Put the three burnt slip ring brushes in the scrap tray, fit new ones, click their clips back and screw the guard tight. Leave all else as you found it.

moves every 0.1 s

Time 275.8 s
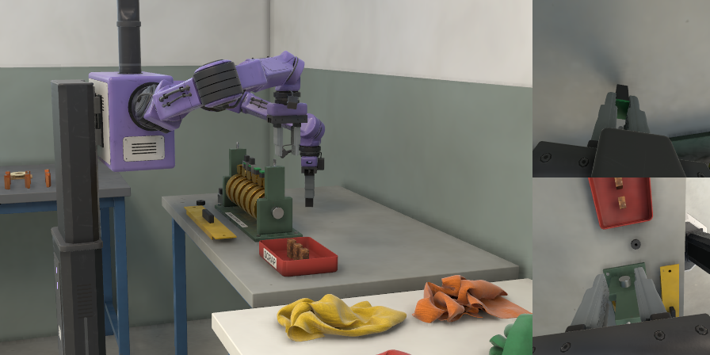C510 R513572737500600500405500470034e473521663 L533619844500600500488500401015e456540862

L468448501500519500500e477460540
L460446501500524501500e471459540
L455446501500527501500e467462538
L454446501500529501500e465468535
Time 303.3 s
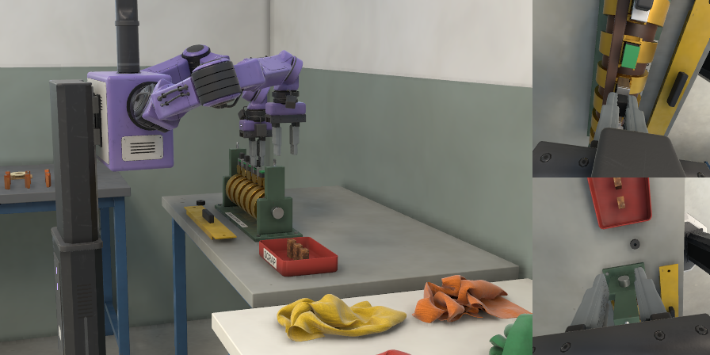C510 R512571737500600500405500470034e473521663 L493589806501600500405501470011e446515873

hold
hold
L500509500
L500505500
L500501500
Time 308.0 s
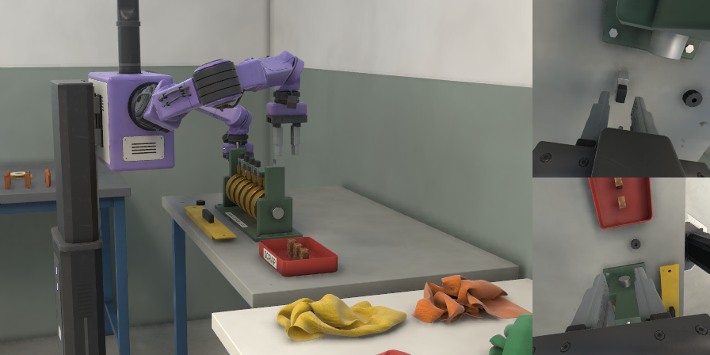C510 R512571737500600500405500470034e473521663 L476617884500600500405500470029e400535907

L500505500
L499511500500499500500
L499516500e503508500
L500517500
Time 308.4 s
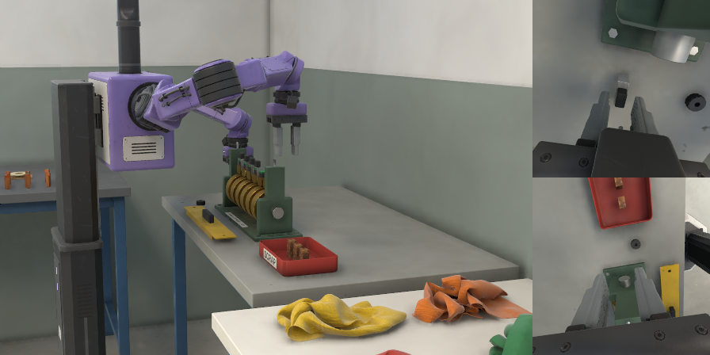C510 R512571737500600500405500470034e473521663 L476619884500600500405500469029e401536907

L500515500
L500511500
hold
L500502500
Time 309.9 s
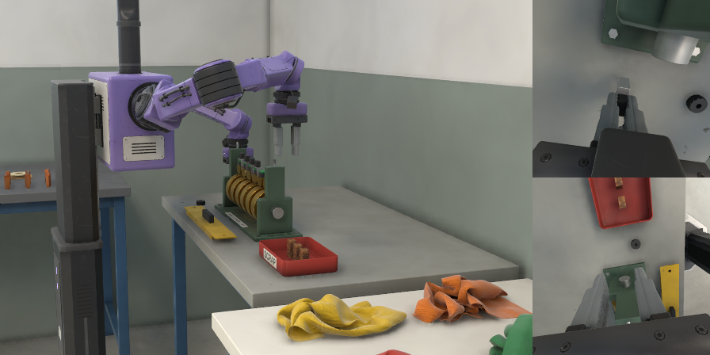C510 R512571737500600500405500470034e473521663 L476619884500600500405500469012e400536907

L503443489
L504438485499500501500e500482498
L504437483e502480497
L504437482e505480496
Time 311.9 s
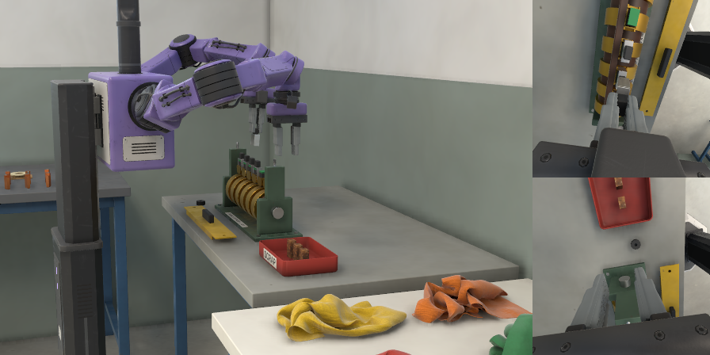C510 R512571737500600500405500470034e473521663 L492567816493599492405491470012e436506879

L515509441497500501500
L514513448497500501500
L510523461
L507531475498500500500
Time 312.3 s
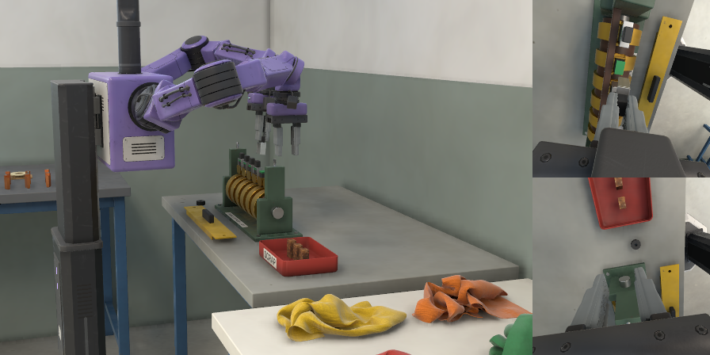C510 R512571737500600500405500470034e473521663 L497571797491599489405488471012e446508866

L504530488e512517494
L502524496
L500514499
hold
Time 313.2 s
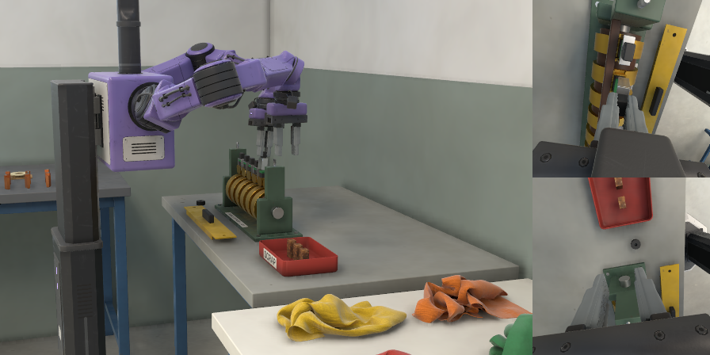C510 R512571737500600500405500470034e473521663 L497581794491599488405488471012e449513864

L500505501
L500507501
L500507500
L500506500
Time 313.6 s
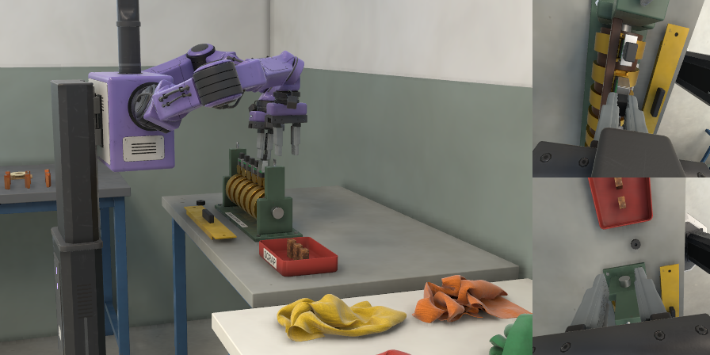C510 R512571737500600500405500470034e473521663 L497583794491599488405488471012e450514865

L500506500
L500506501
L499507501
hold
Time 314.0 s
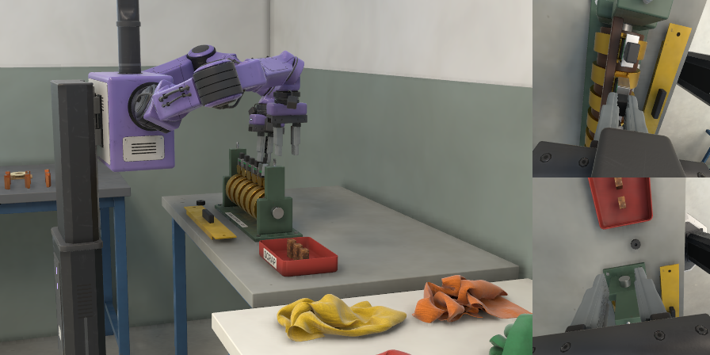C510 R512571737500600500405500470034e473521663 L497585794491599488405488471012e450515865

L500504500
L501501498
L501501497
L501500497502500501500
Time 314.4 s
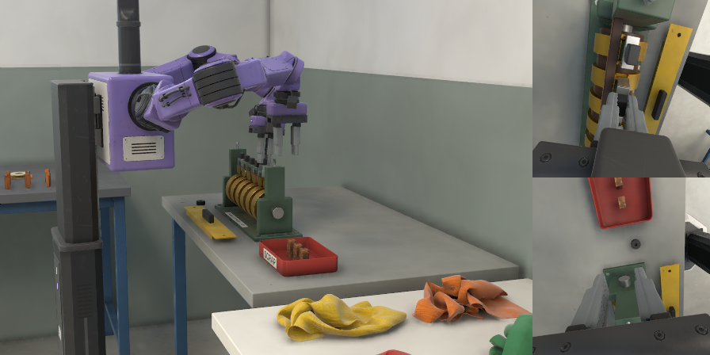C510 R512571737500600500405500470034e473521663 L498586794491599488405488471012e450515864

L501501497505500502500
L501501497506500502500
L500501497506501502500
L500502499
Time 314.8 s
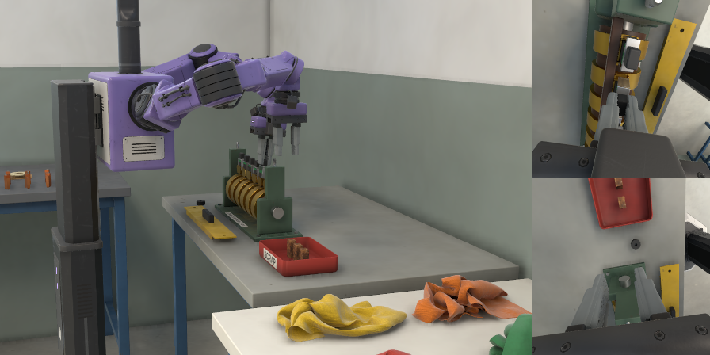C510 R512571737500600500405500470034e473521663 L498586793488599495405487470011e452514859

L500502500502500500500
L501502501
L502501502500500499500
L501500501501500497500
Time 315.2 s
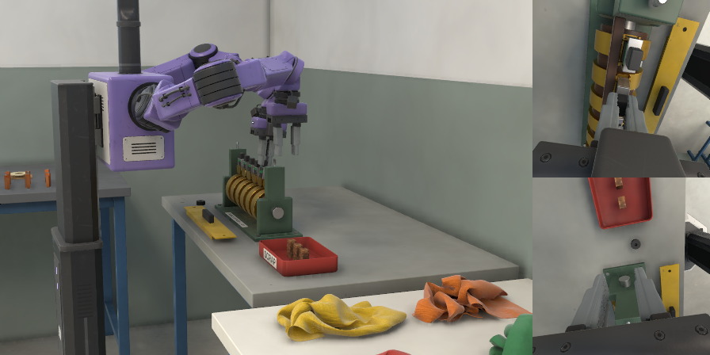C510 R512571737500600500405500470034e473521663 L498587793489599497405488470011e452514858

L500500500502500494500e497497504
L498501499503500491500
L497502499503500491500
L498503500502500494500
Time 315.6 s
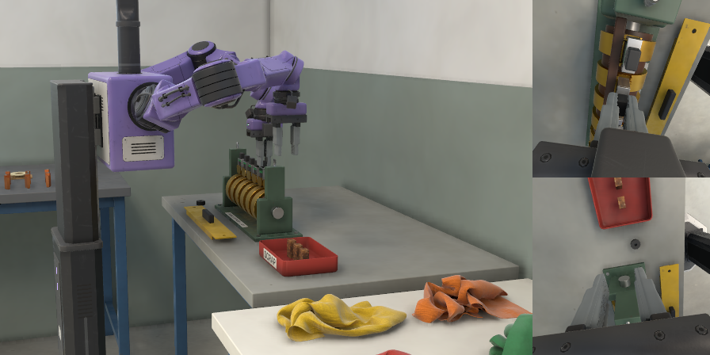C510 R512571737500600500405500470034e473521663 L497587793499600500405499470012e451512859

L498503500
L499503500
L499504500
hold
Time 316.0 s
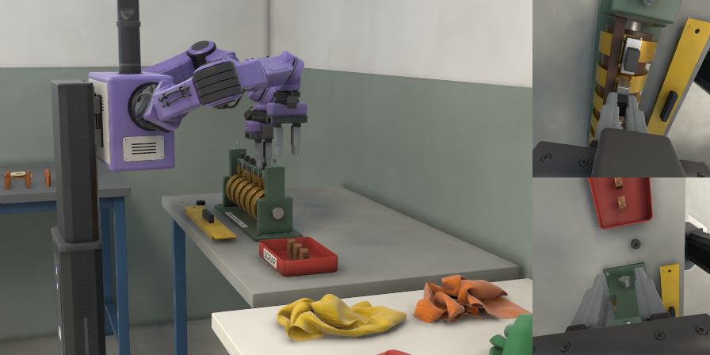C510 R512571737500600500405500470034e473521663 L497589793500600500405500470012e451512859

hold
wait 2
L500504500
L500507500
L500510500
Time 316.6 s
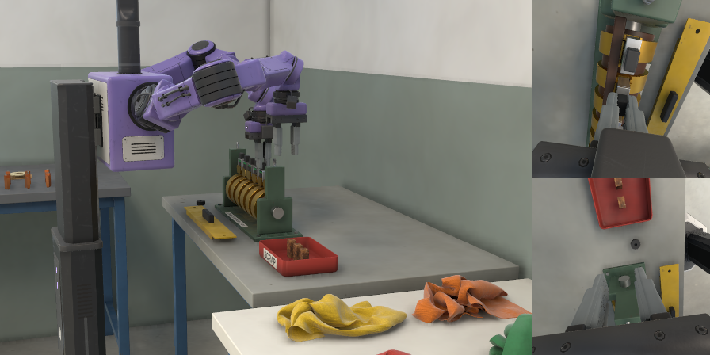C510 R512571737500600500405500470034e473521663 L497589793500600500405500470011e451512859

L500513500
L500514500
L500514500
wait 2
L500509500
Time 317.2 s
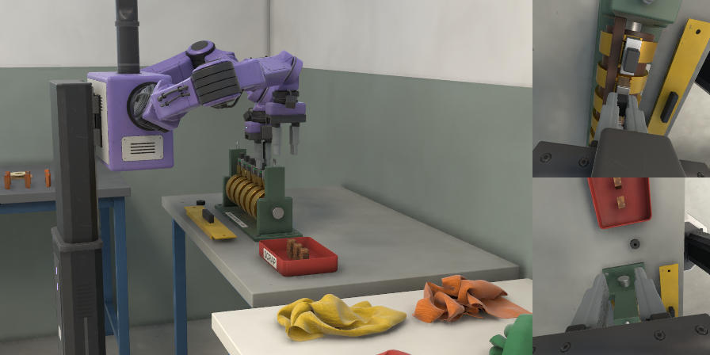C510 R512571737500600500405500470034e473521663 L497589793501600500405501470011e451512859

L500505500
L500501500
L500499500
hold
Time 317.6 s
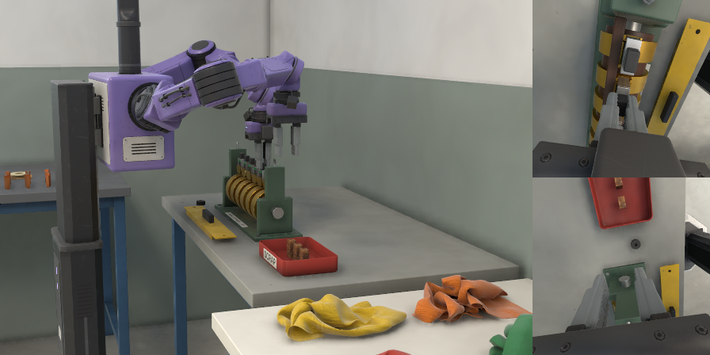C510 R512571737500600500405500470034e473522663 L497589793500600500405500470011e451511859

hold
hold
L500499500500500500518
hold
hold
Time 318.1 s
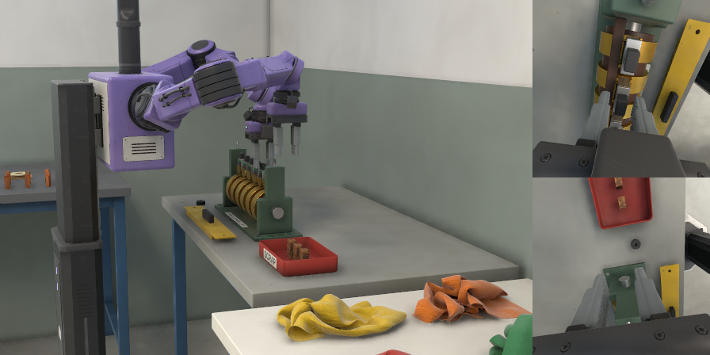C510 R512571737500600500405500470034e473521663 L497589793500600500405500470029e451511859

hold
L499495501e500501502
L499487501
L495479507500497500500
L489474517500494500500
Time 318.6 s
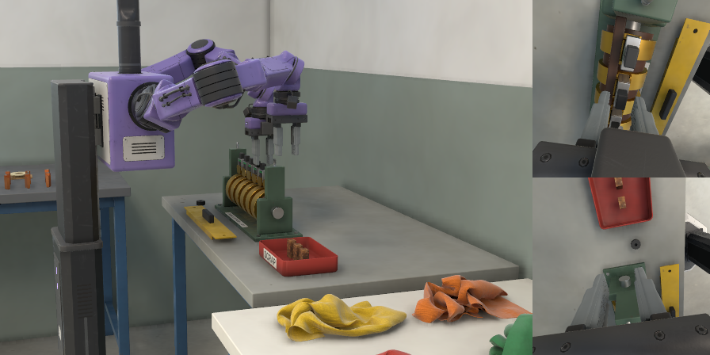C510 R512571737500600500405500470034e473521663 L497585793500600500405500469029e450510860

L480477531500489500514e476481527
L471484543500484501500e468483538
R496500505500500500503 L465492552500481501500e461487544
R490501512 L463497556500480501500e456490545
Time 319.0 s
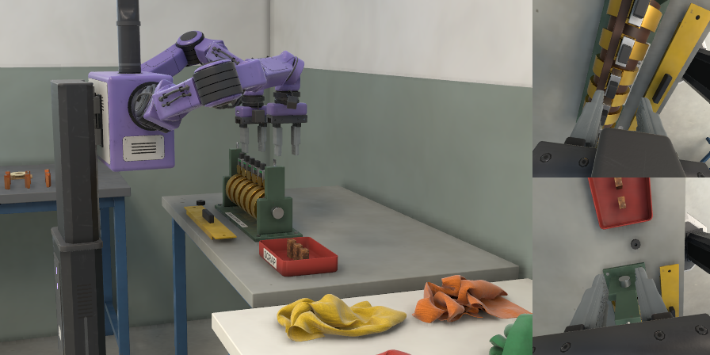C510 R512571737500600500405500470037e473521663 L489579807500600500411500454043e440503872

R480501523 L462499557500479501500e451493544
R469502535 L462499556500479501500e448496541
R460503544 L462499556500479501500e445500539
R455504549 L462499557501479501500e442505536
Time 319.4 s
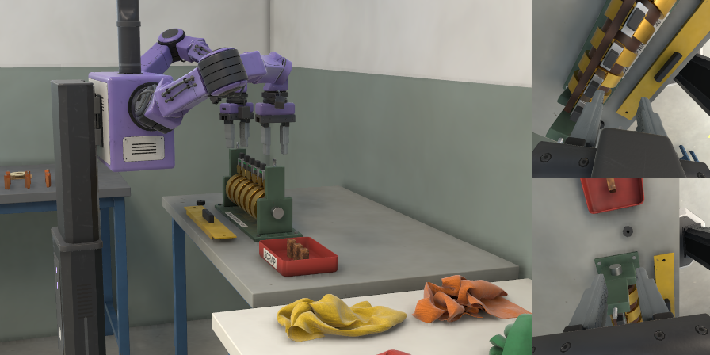C510 R503572748500600500405500470037e476513669 L476578827500600499426500433043e422502888

R454508551 L463500557501479501500e440511534
R455515550 L463500556501480501500
R457524547 L465506552500481501500
R459533544e522480557 L467516548500482500500
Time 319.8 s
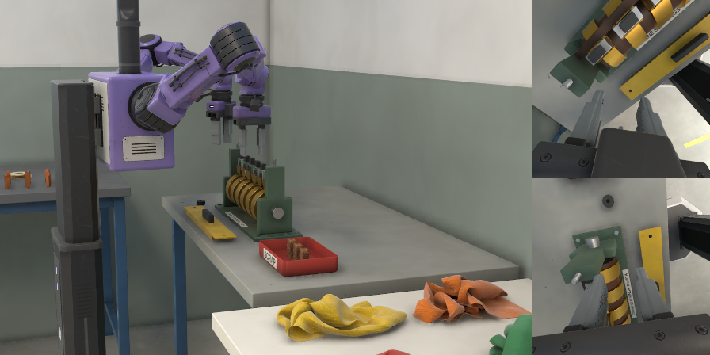C510 R488577765501600499405500470037e482501685 L464578847500600499444500417043e400507900

R462539542e523488561 L471530543501484501500
R464543540e521494566 L475543538501486501500
R465545539e518499570 L479553533501488501500
R466546538e515505573 L481558528501489500500
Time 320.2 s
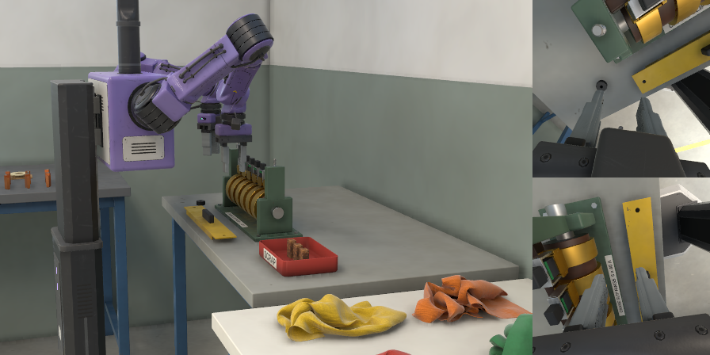C510 R475591780500600499405500470037e490497708 L455591861500600499460500408043e385521906

R466547538e511511574 L482560526501490500500
R466548537e506516575 L482560525500491500500
R468547536e501520571 L483558524500491500500
R470544534e496523566 L485554522500492500500
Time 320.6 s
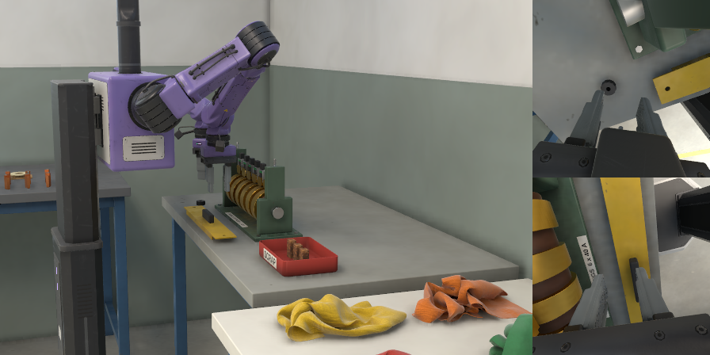C510 R464608793500600499405500470037e493501734 L449612870500600499471499404043e377534907

R475537528e494522553 L487544518501493500500
R482527520e494517537 L491531513501495500500
R490516512e496511521 L495518508
L498508503
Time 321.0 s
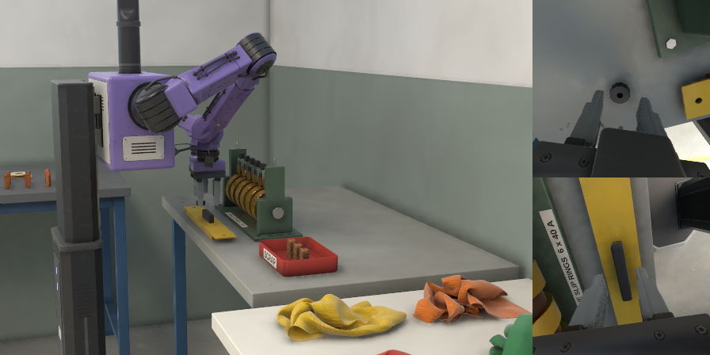C510 R456619801500600499405500470037e492508750 L445625875500600500478500402043e375538907

hold
R500501500
hold
hold
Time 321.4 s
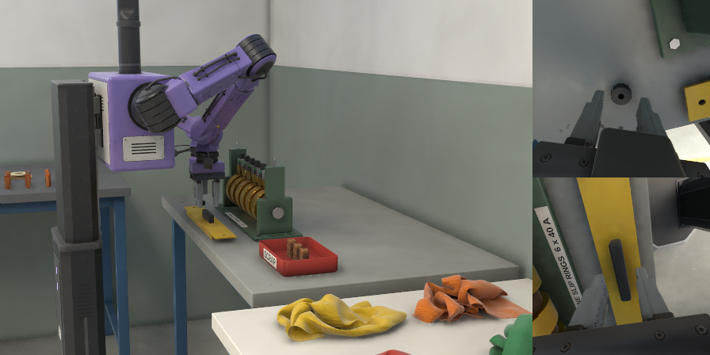C510 R456619802500600500405500470037e492508750 L445626876500600500478500402043e374539907

R501506500
R501513500
R501519500
R500521501
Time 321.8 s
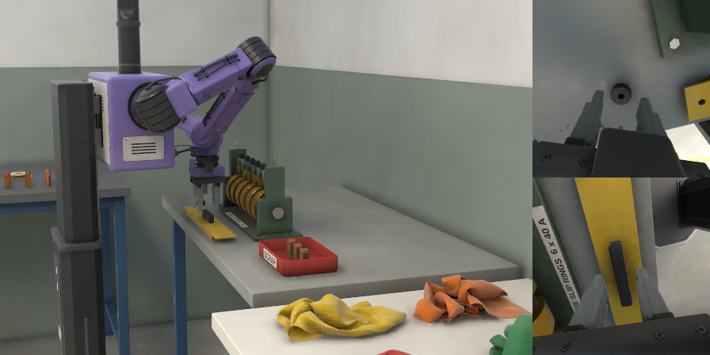C510 R456623802500600500405500470037e492510752 L445626876500600500478500402043e374539907

R500518500
R499514500e501510506
Re502506502
hold
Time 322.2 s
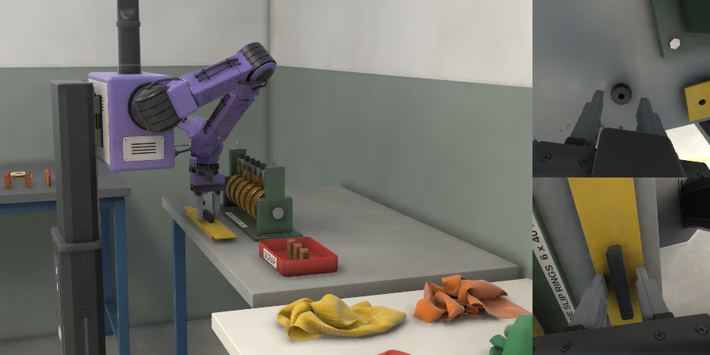C510 R456629802500600500405500470037e492514755 L445626876500600500478500402043e374539907

hold
R500500500500501500463
hold
hold
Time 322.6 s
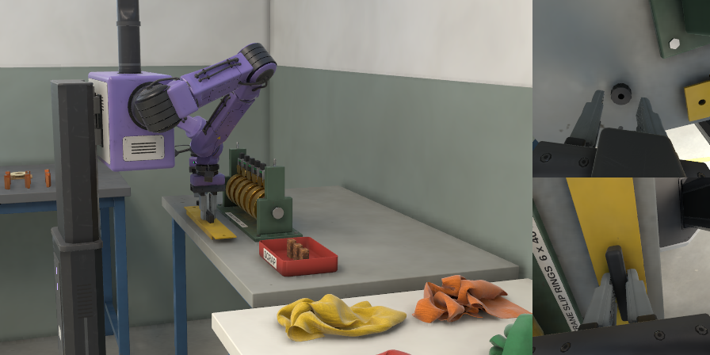C510 R456629802500600500404500470018e492514755 L445626876500600500478500402043e375538907

hold
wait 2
R501491500
R502481500
R505464502
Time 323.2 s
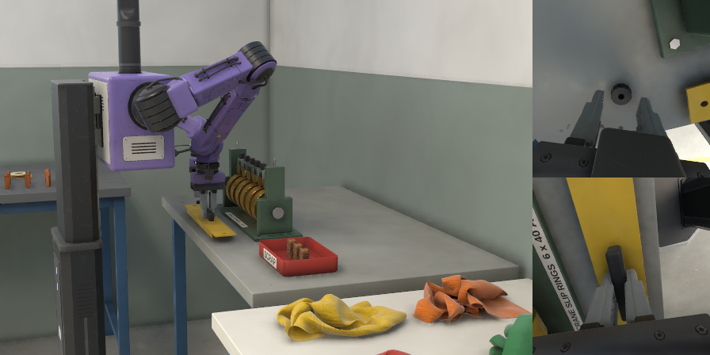C510 R457626802500600500404500471015e492512754 L445626876500600500478500402043e375538907

R509450503e501475472
R515440505e502474464
R519436506e501476462
R521435507e498477464
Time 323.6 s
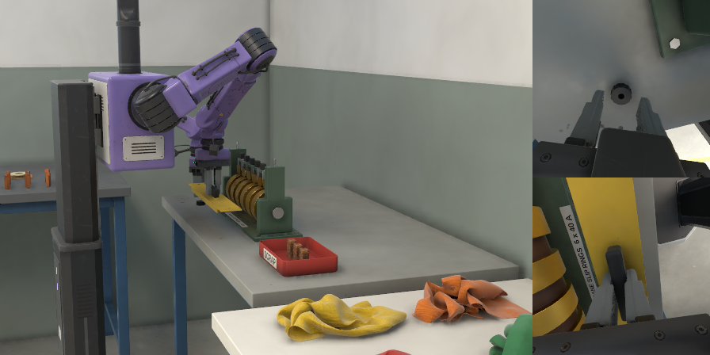C510 R461607803500600500404500471015e492503743 L445626876500600500478500402043e374538907

R522435507e496479468 L500500500
R522435508e494481471
R523436508e493483475
R526440509e493487480
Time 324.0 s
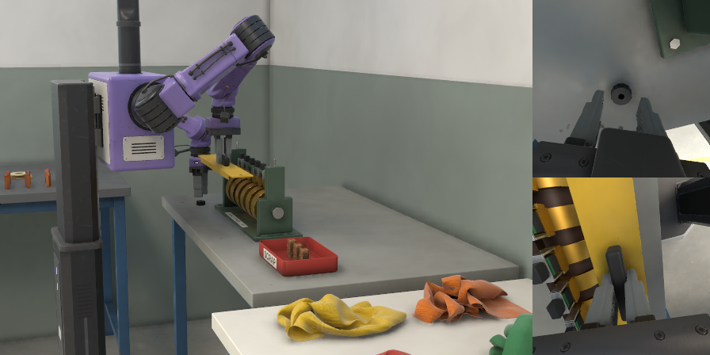C510 R469584806500600500404500471015e490496732 L445626876500600500478500402043e374539907

R531446510e495491486
R539459513500499500500e499498494
R545474515e504504501
R542494514e507510506
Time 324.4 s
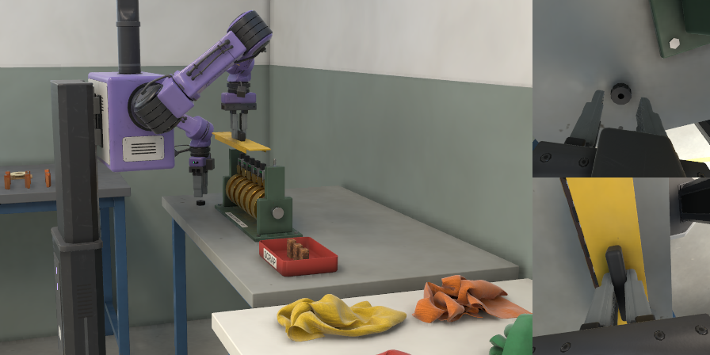C510 R482569810500600500405500470015e489495729 L445626876500600500478500402043e374539907

R534510511e509513508
R521518506
R510519503
R503512501
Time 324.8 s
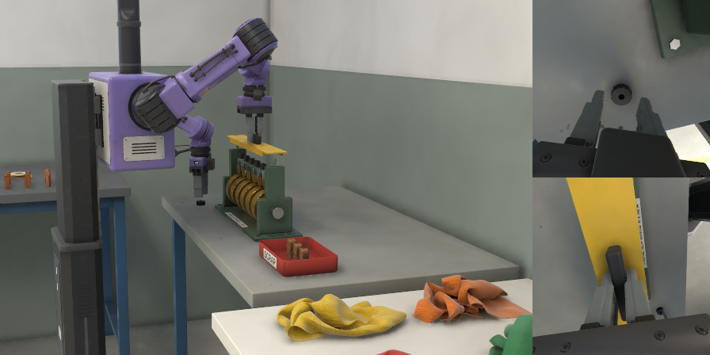C510 R491573813500600500405500470015e492499731 L445626876500600500478500402043e374539907

R500506500
hold
hold
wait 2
R499501500
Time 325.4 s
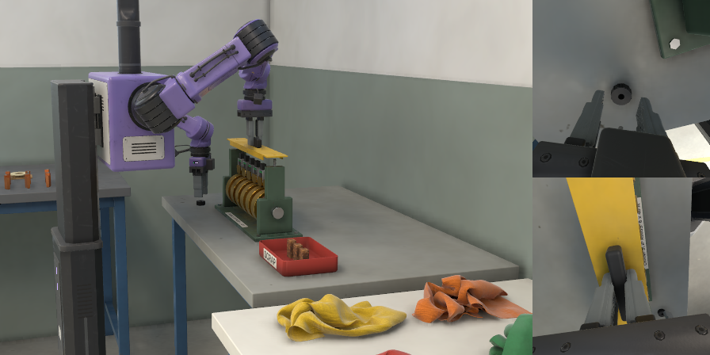C510 R491575813500600500405500470015e493499731 L445626876500600500478500402043e374539907

R499502500
R499504500
R500505500
R500506499
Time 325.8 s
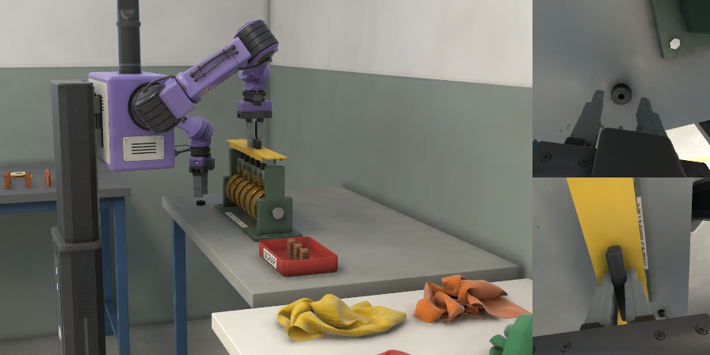C510 R491576813500600500405500470015e493500732 L445626876500600500478500402043e374539907

R500506499
R500506499
R500506500
R500505500
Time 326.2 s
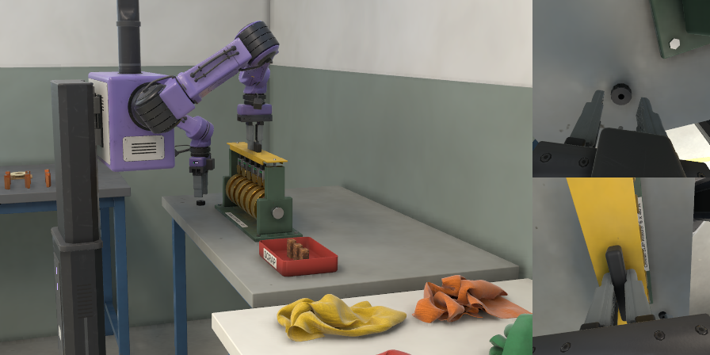C510 R491578813500600500405500470015e493500732 L445626876500600500478500402043e374539907

R500505500
R500505500
R500506500
R500505500
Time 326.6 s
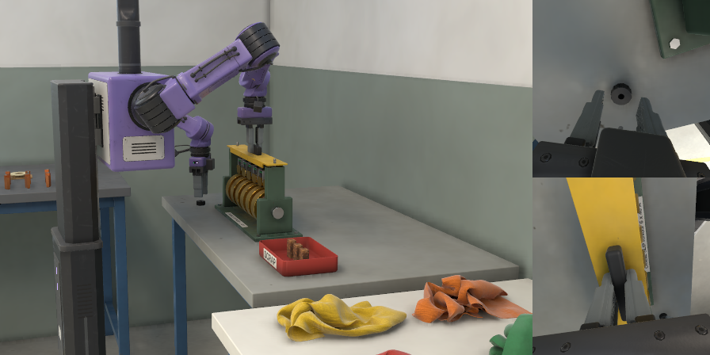C510 R491580813500600500405500470015e494501732 L445626876500600500478500402043e374539907

R499504500
hold
hold
hold
hold
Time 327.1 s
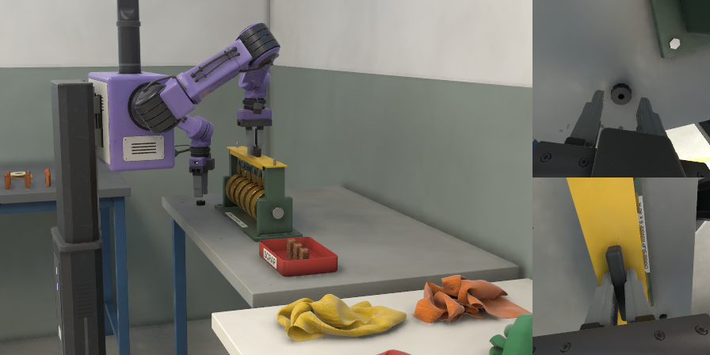C510 R491582813500600500405500470015e494501733 L445626876500600500478500402043e374538907

R500501500500500500521
hold
hold
hold
R500495499
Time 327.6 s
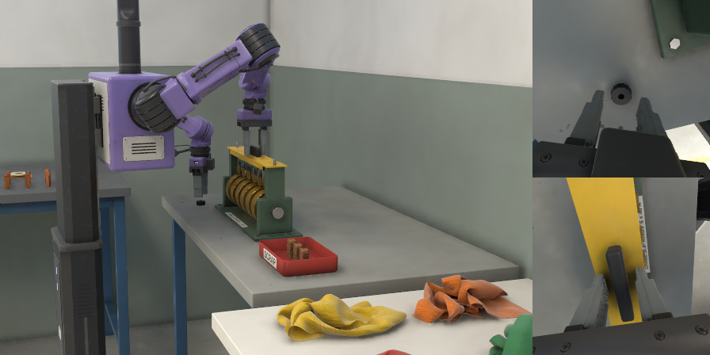C510 R491582813500600500405500470036e494502733 L445626876500600500478500402043e374539907

R500487499e499497497
R501477496e497493492
R502470490e496490485
R504472477500500500508e496489473
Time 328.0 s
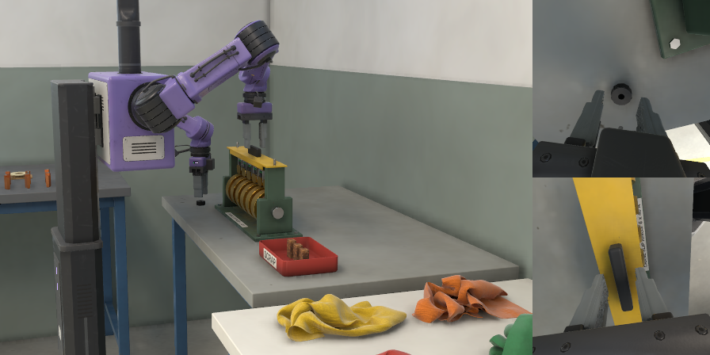C510 R491575812500600500405500470036e493499730 L445626876500600500478500402043e374538907

R506481461e498492459
R508492447e499498447
R510499439e499504440
R510503435e496509436
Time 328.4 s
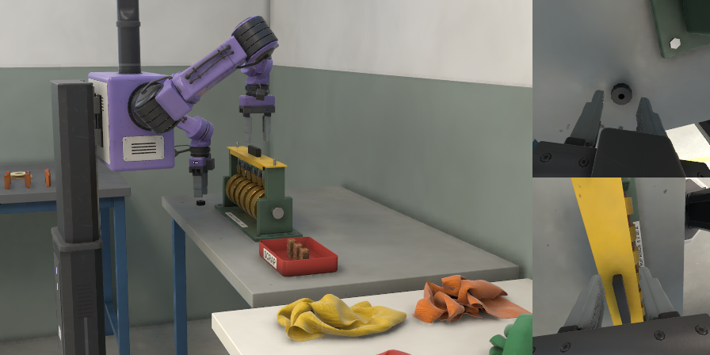C510 R493571798500600500405500470044e492498713 L445626876500600500478500402043e374539907

R510504434e492513435
R510504434e488517435
R510504435e484523435
R510505437e481527439
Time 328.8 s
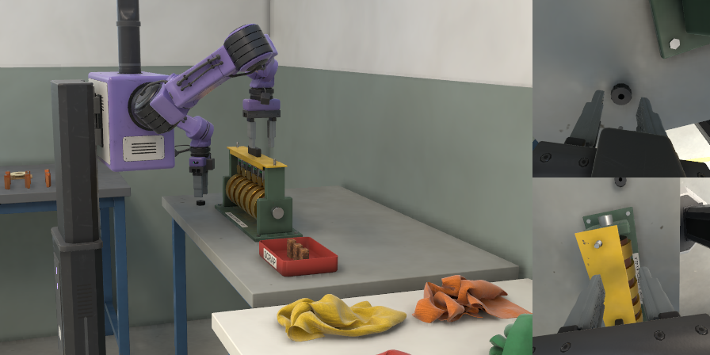C510 R497572773500600501405500470044e488504690 L445626876500600500478500402043e374539907

R509508442e480531445
R507514451
R505523463
R504535472
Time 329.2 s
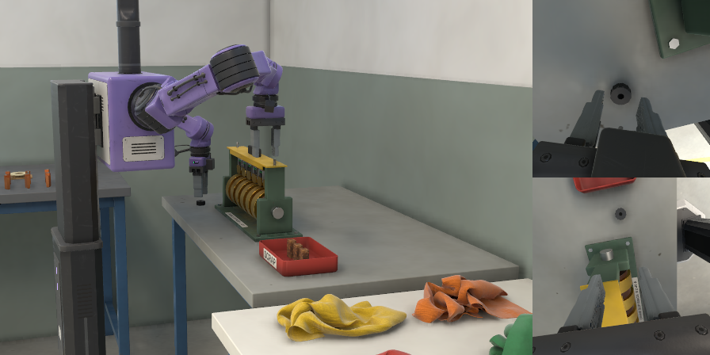C510 R499576754500600501405500470044e481515672 L445626875500600500478500402043e374539907

R504548476
R504557477
R503562479
R503562481
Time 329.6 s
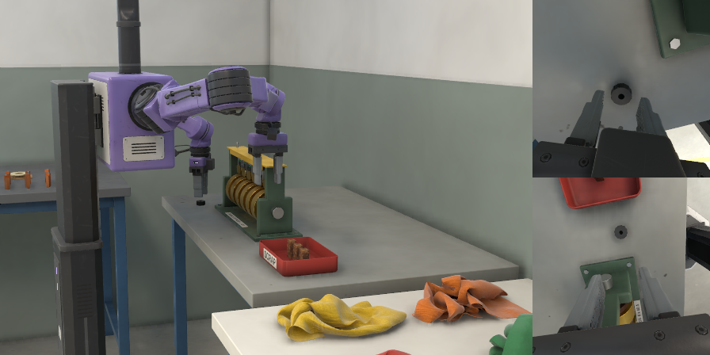C510 R500592747500600500405500470044e479526666 L445626876500600500478500402043e374539907

R502562483
R502560485e500521496
R502557487e502517498
R502547489e503512500
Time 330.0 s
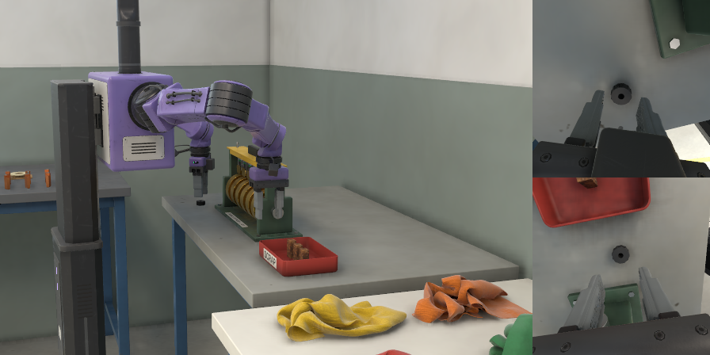C510 R501616741499600500405499470044e479533665 L445626876500600500478500402043e374538907

R501534492e503508502
R501520495
hold
R500502500
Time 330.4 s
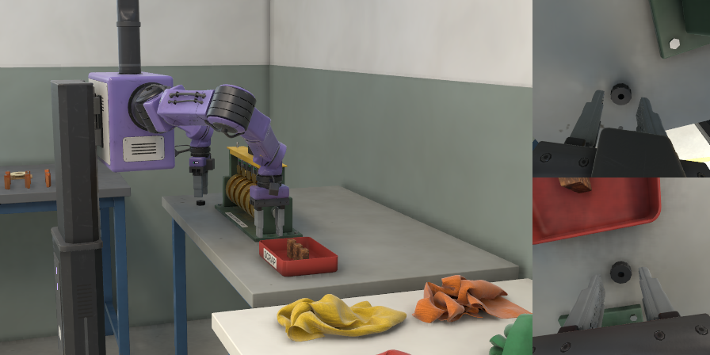C510 R501626738500600500405500470044e480535666 L445626876500600500478500402043e374539907

hold
hold
R500505500 L500505500
R500510501 L500510500
R500515501 L500516500
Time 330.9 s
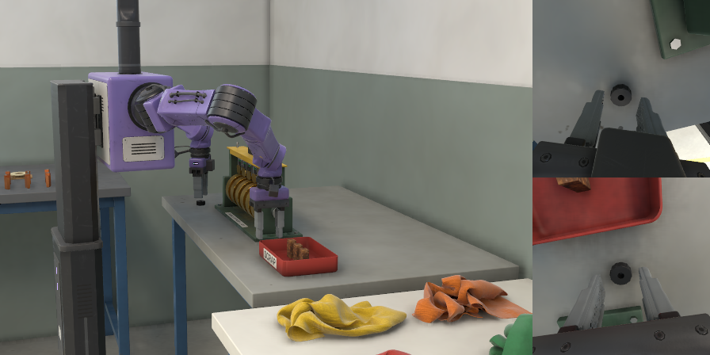C510 R501627739500600500405500470044e481535666 L445627875500600500478500402043e375538907

R500517500 L500517500
R500515500 L500515500
R500510500 L500510500
R500505500
